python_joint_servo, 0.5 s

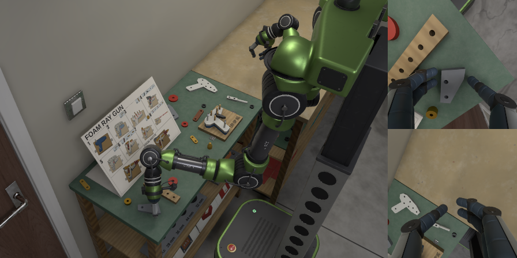R joints 48 0 124 46 -99 110, 422 -459 178, 23 -11 -97, -80 -58 -13, 17, tips 0 -18 145, 12 16 146, -12 16 147. L joints 26 1 99 -39 -107 -86, 389 442 25, 1 -2 -100, -64 77 -2, 56, tips 0 37 145, 12 -36 147, -12 -36 147. Torso joints 708. Base. Camera -116 1025 1281, 35 -59 -73, -84 -54 3
right.servo_j([0.836, 0.004, 2.160, 0.807, -1.732, 1.929])
right.gripper.move(0.017)
right.move_thumb(0.000, -0.018, 0.145)
right.move_index(0.012, 0.016, 0.146)
right.move_middle(-0.012, 0.016, 0.147)
left.servo_j([0.454, 0.024, 1.726, -0.686, -1.863, -1.498])
left.gripper.move(0.056)
left.move_thumb(0.000, 0.037, 0.145)
left.move_index(0.012, -0.036, 0.147)
left.move_middle(-0.012, -0.036, 0.147)
torso.move(0.708)
base.move(0.000, 0.000, 0.000)

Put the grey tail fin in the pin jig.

right.servo_j([0.835, 0.005, 2.160, 0.806, -1.732, 1.929])
right.gripper.move(0.016)
right.move_thumb(0.000, -0.017, 0.145)
right.move_index(0.012, 0.015, 0.147)
left.servo_j([0.456, 0.021, 1.701, -0.679, -1.840, -1.481])
left.move_index(0.012, -0.037, 0.147)
left.move_middle(-0.012, -0.037, 0.147)
